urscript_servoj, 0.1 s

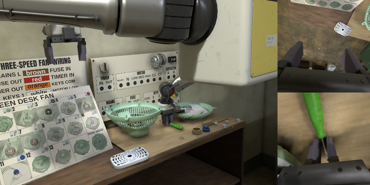R joints 63 39 -97 86 -111 66 -123, 515 -229 28, 0 0 -100, 7 100 0, 17. L joints 103 66 -90 123 101 -97 58, 416 306 402, 0 0 -100, 0 -100 0, 94. Torso joints 430. Base. Camera -314 591 431, 77 -60 -20, -62 -78 -6
servoj([1.1000, 0.6807, -1.6864, 1.5067, -1.9389, 1.1460, -2.1416]) # right
rq_move(208) # right
servoj([1.7984, 1.1452, -1.5700, 2.1434, 1.7637, -1.6945, 1.0111]) # left
rq_move(0) # left
set_torso([0.430])
set_base([0.000, 0.000, 0.0000])

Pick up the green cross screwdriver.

servoj([1.1004, 0.6839, -1.6868, 1.5149, -1.9484, 1.1427, -2.1336]) # right
rq_move(255) # right
